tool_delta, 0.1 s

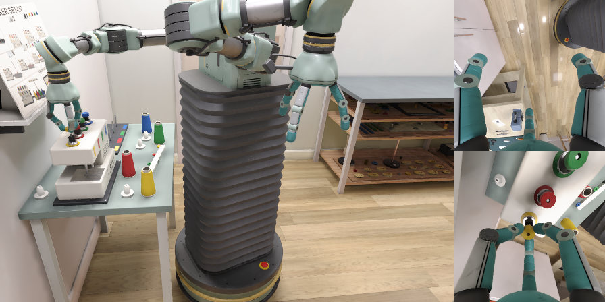R -495 425 958, 0 100 0, 99 0 13, 19, tips 0 -19 146, 15 8 147, -15 8 146. L 178 256 637, 0 100 0, -46 0 89, 142, tips 0 82 147, 71 -41 147, -71 -41 147. Base. Camera 698, 2 46 89, 100 -3 0

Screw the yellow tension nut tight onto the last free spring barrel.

R500501502500500500484t500510496i490493495m509493495 L500500500500500500500 B500500500
